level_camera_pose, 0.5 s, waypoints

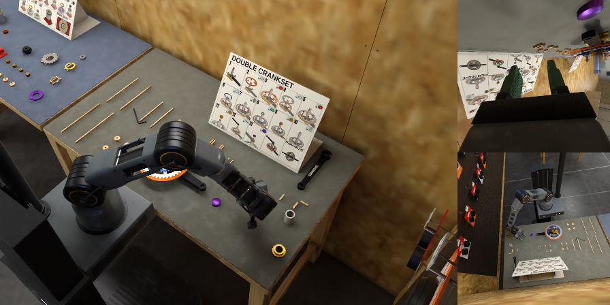R 54 1181 812, -21 61 76, -96 0 -27, 46. Base. Camera 1273, 0 78 63, 100 0 0
R514795453479561576404500473046 B500500500

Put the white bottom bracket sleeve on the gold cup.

R551801436496562579400500495046
